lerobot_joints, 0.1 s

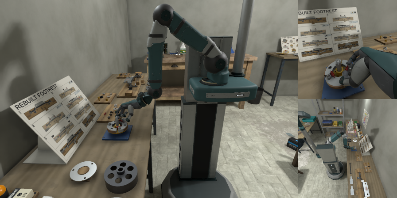R joints 82 44 134 -54 60, 165 -492 61, 58 -41 -70, -58 -81 0, 14, tips 17 26 107, 18 66 108, 6 44 68. Torso joints 699. Base. Camera 940 -303 508, -92 -4 -39, -3 100 -4
{"j1.pos": 82.1, "j2.pos": 44.1, "j3.pos": 134.2, "j4.pos": -54.2, "j5.pos": 59.5, "grip.pos": 15, "thumb_x.pos": 16.9, "thumb_y.pos": 25.9, "thumb_z.pos": 106.9, "index_x.pos": 17.6, "index_y.pos": 66.0, "index_z.pos": 108.1, "middle_x.pos": 6.3, "middle_y.pos": 44.3, "middle_z.pos": 67.8, "t1.pos": 698.7, "forward.pos": 0.0, "left.pos": 0.0, "turn_left.pos": 0.0}

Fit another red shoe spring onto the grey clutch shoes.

{"j1.pos": 82.1, "j2.pos": 44.3, "j3.pos": 134.1, "j4.pos": -54.3, "j5.pos": 59.5, "grip.pos": 11, "thumb_x.pos": 16.5, "thumb_y.pos": 27.7, "thumb_z.pos": 105.4, "index_x.pos": 18.2, "index_y.pos": 62.1, "index_z.pos": 106.5, "middle_x.pos": 6.3, "middle_y.pos": 44.3, "middle_z.pos": 67.0, "t1.pos": 698.7, "forward.pos": 0.0, "left.pos": 0.0, "turn_left.pos": 0.0}
